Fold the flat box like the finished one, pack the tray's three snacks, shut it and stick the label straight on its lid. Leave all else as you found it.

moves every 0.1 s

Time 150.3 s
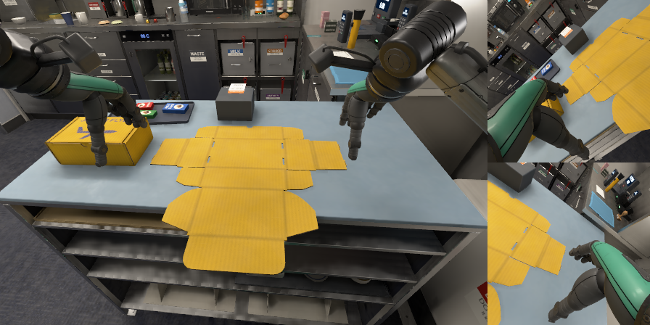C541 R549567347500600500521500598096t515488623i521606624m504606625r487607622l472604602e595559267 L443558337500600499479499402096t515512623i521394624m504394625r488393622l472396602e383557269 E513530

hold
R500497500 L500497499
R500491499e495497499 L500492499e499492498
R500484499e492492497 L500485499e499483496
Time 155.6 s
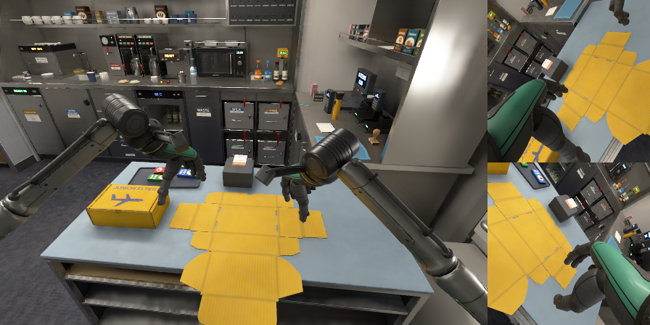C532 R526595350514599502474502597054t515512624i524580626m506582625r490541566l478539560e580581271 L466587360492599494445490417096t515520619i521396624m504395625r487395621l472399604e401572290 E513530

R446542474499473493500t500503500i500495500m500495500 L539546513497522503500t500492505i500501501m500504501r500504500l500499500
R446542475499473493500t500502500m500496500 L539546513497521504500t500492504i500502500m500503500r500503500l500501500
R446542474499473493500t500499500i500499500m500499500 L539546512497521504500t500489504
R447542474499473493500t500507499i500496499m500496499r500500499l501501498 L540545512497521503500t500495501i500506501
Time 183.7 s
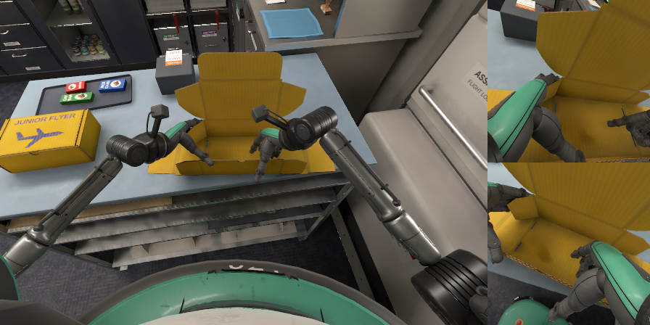C558 R507629332459586469490530595071t516488623i515604624m506543574r490541565l478539559e578596255 L477628345579561504521479405096t517535608i521375611m504374612r487373608l470377586e404591245 E504556

Lt485488506
Rr500499501 Li500502501
hold
hold
Lt485487507i500502501
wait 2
Li500501501
Lt485486507
hold
Li500502501
R500498501 Lt485485507
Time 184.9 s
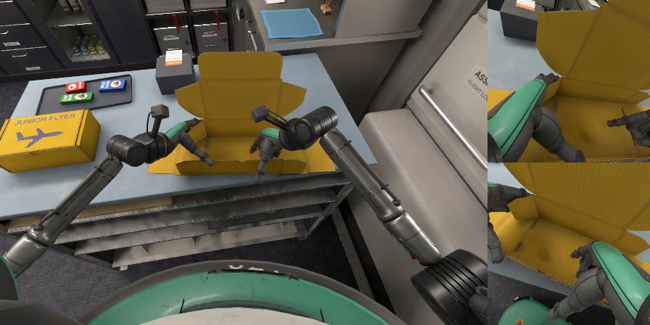C558 R507629332459586469490530595071t516488623i515604624m506543574r490540566l478539560e578596255 L477628345579561504521479405096t517535609i521374611m504373612r487373608l470377587e404591245 E504556

R500487501
R504476501501502501500
R518472502505508504500
R535477503509515508500
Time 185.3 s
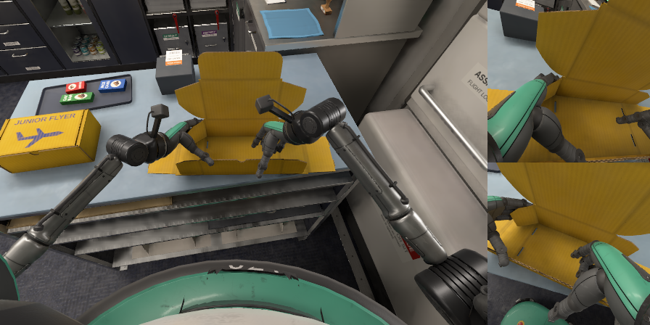C558 R509621332456586473494527596071t516488623i515604624m506543574r490540566l478539560e580595254 L477627345580560504521478405096t517534609i521374611m504373612r487373608l470377586e404591245 E504556

R548484504513520512500
R553491504515522513500
R554495504516524513500
R552500504515523513500 Li501502501
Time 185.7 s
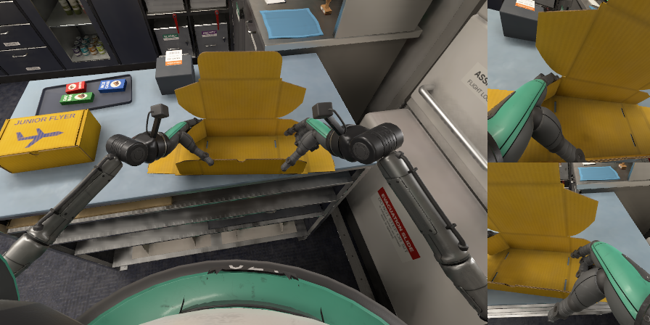C558 R528616334438579505520509598071t516488623i515604624m506543574r490540566l478539560e590595233 L477627346579561504521478405096t517533609i521374610m504373612r487373608l470377586e403591245 E504556

R543517507511517510500
R531533512507510506500
R516531522503505502500
R505518531 Lt485487506
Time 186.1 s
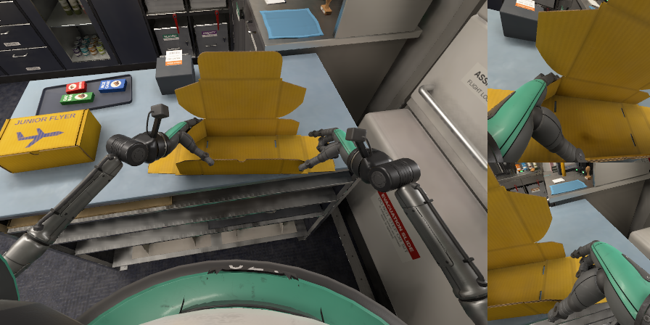C558 R541624338433571524535501594071t516488623i515604624m506543574r490540566l478539560e589595224 L477627346579561504521478405096t517533609i522374610m504373612r487373608l470377586e404591246 E504556

R497506534500497500500
R493503531500492500500 Li500501501
R490502522500483500500 Lt485488506
R488501513500477499500t500503501
